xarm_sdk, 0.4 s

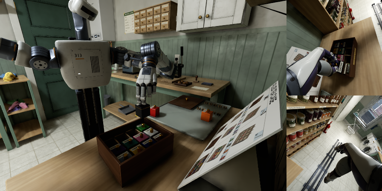R 444 -392 355, 0 0 -100, 42 -91 0, 96, tips 15 -12 123, 21 106 124, 4 106 125, -13 107 122, -28 104 102. L 529 130 178, 0 1 -100, -74 67 0, 5, tips 15 -37 125, 24 -58 125, 7 -57 125, -10 -42 59, -21 -41 54. Base. Camera 970 -127 376, -82 48 -32, 51 86 -1
right.set_servo_cartesian([444.4, -392.4, 354.7, 180.0, 0.1, 24.8])
right.set_gripper_position(850)
right.move_thumb(14.9, -12.0, 123.1)
right.move_index(21.1, 105.7, 124.2)
right.move_middle(4.0, 106.3, 125.3)
right.move_ring(-12.5, 106.7, 121.6)
right.move_little(-28.1, 104.4, 102.2)
left.set_servo_cartesian([529.1, 129.7, 177.6, 179.8, 0.3, -132.3])
left.set_gripper_position(48)
left.move_thumb(14.6, -37.1, 124.7)
left.move_index(24.1, -58.5, 125.3)
left.move_middle(6.7, -56.6, 125.0)
left.move_ring(-10.1, -41.7, 59.3)
left.move_little(-21.3, -40.5, 53.7)
base.move(0.0, 0.0, 0.0)

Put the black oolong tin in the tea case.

right.set_servo_cartesian([444.4, -392.3, 354.7, 180.1, 0.0, 24.8])
left.set_servo_cartesian([546.8, 75.8, 161.8, 180.2, 0.4, -134.4])
left.set_gripper_position(0)
left.move_thumb(16.6, -43.1, 122.7)
left.move_index(23.1, -54.5, 124.3)
left.move_middle(6.5, -54.4, 123.9)
left.move_ring(-10.3, -41.9, 59.1)
left.move_little(-21.1, -40.5, 53.9)
base.move(0.0, -0.1, 0.0)
